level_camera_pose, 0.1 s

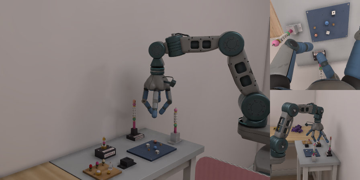R 98 363 1286, 1 100 0, -99 1 14, 19, tips 0 -19 157, 124 0 138, 0 19 157, -124 0 138. Camera 521, 0 21 98, 100 -1 0
R524591572501600500401501514019t500500500i500500500m500500500r500500500

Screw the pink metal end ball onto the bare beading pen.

R524602571500600500400500497019t500501500i499500501m500499500r501500501
